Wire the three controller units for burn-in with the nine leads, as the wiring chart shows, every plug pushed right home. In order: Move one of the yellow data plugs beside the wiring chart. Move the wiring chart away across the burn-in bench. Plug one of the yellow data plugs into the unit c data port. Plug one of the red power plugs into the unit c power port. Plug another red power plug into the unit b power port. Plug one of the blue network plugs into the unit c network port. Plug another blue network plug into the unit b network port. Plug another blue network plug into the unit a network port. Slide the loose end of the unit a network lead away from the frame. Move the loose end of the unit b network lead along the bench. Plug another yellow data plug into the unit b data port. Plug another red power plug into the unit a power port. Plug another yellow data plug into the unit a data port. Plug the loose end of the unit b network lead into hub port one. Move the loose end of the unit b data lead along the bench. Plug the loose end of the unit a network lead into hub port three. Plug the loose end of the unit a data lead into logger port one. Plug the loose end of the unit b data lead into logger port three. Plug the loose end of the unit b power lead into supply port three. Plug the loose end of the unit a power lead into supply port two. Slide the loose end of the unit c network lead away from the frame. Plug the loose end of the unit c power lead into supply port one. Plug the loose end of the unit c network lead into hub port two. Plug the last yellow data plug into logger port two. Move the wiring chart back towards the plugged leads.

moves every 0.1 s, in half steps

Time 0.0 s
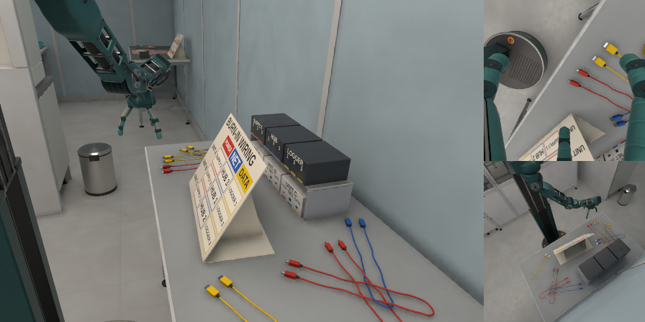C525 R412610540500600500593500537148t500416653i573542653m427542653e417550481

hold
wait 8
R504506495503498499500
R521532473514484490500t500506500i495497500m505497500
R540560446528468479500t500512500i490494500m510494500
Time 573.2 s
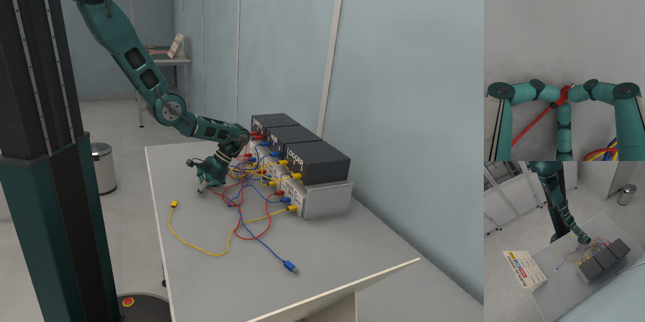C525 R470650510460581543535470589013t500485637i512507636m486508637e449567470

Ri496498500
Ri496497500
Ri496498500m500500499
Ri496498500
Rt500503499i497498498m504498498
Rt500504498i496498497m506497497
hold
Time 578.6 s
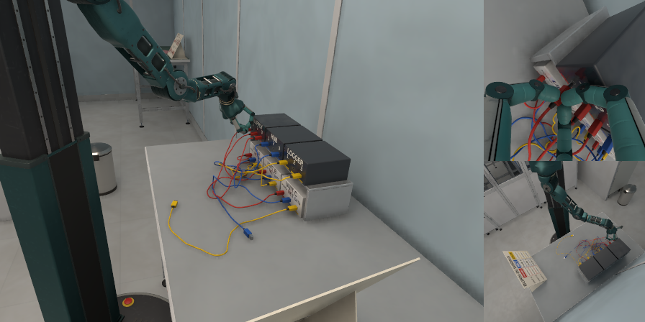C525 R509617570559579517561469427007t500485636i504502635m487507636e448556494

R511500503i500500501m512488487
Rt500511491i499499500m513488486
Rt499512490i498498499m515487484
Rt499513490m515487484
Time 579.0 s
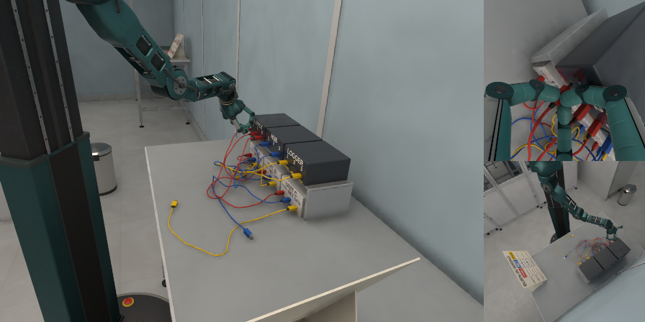C525 R510616570560578517561469427005t500485636i502501634m487507636e448556494

Ri499499501m515486484
Rt499512490i501500502m514487485
Rm514487485
Ri501501503m514487485
Rt499517485i495497498m520484477
Rt499523477i486492488m527481465
Rt499524476i485491487m528480463
Ri486492488m528480462
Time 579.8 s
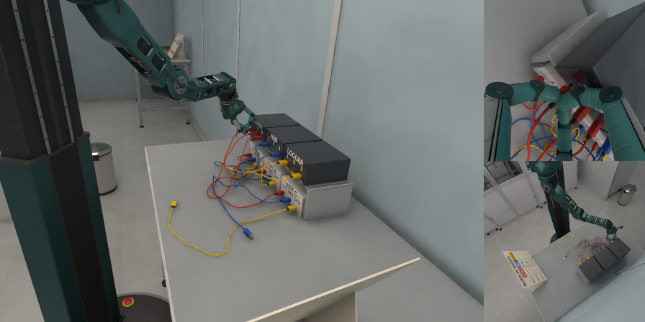C525 R510617570560578517561469427007t500485636i495497627m487508636e448556495

R508498500500500500500t500523480i488493484m528481468
R508498500i494496491m528481467
R511498501501500497500t500522479i497498496m528481467
R516498503503500495500i502501505m528481466
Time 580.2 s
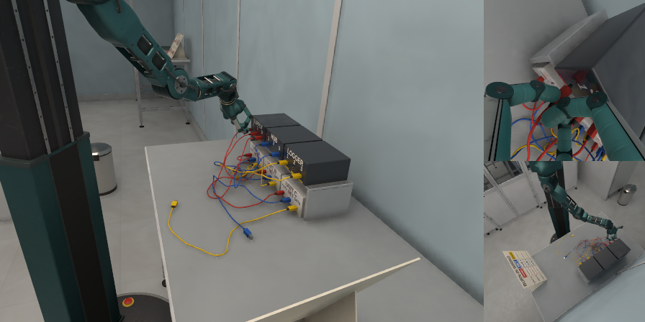C525 R510616570560578517562469428015t500485636i484491615m487508636e449556495

R520498504502502493500t500523478m528481465
R525496505503502491500m528481466
R527494506505500488500t500522479i500500499m528481467
R531492507505500488500i499499497m528481467
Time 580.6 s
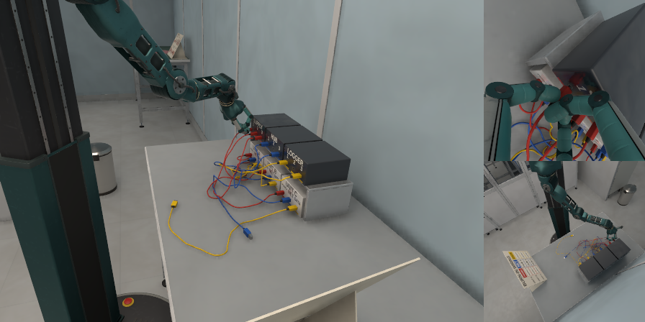C525 R511617571563575518560467427014t500486636i486492620m487508636e448556495

R532492509m528481467
Rt500522480i499500500m529483469
hold
hold
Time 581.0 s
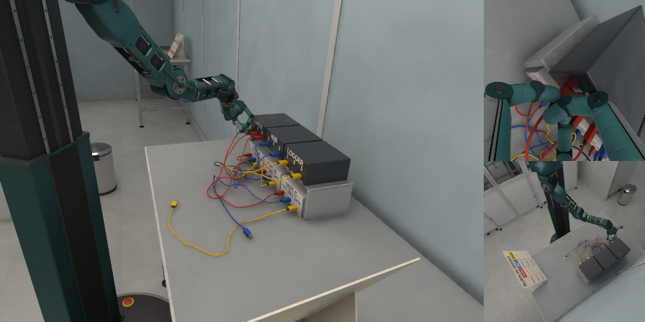C525 R512616571565574518559466427015t500486636i485492618m487508636e448556495

R521496506t500521482i501501502m528484471
R518498505t500518485i504502504m525486476
R516498503t500515488i507504507m521488482
R511498503t500511492i510506509m517490487
